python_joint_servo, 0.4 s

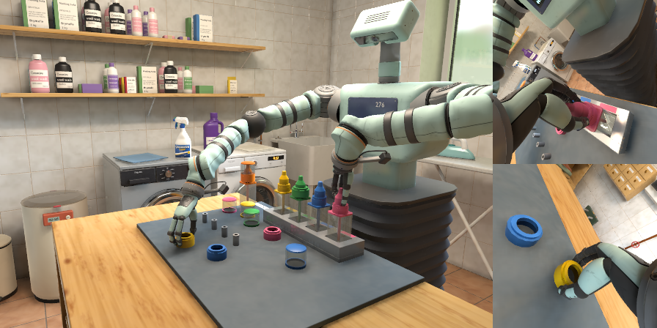R joints 76 28 -88 45 101 -36 11, 657 -106 898, 1 0 -100, 86 51 0, 45, tips 13 10 105, 18 68 105, 3 68 105. L joints 75 68 -79 122 136 -66 -45, 318 126 1019, 0 0 -100, 50 87 0, 29, tips 12 -18 104, 18 -59 105, 3 -60 105. Torso joints 325. Base. Camera 979 761 1284, -50 -84 -19, -86 51 0
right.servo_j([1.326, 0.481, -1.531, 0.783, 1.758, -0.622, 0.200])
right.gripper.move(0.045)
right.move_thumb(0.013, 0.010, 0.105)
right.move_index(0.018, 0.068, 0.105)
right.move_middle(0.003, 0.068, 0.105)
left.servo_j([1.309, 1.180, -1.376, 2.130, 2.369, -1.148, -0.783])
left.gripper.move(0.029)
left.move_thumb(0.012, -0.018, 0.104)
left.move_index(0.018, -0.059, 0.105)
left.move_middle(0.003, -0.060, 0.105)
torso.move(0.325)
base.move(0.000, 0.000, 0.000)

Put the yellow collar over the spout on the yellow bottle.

right.servo_j([1.395, 0.730, -1.551, 1.208, 1.795, -0.659, 0.161])
right.gripper.move(0.029)
right.move_thumb(0.014, 0.031, 0.101)
right.move_index(0.018, 0.053, 0.103)
right.move_middle(0.004, 0.058, 0.103)
left.servo_j([1.380, 1.185, -1.356, 2.103, 2.412, -1.148, -0.698])
left.gripper.move(0.047)
left.move_thumb(0.012, -0.007, 0.105)
left.move_index(0.018, -0.071, 0.105)
left.move_middle(0.003, -0.071, 0.105)
torso.move(0.326)
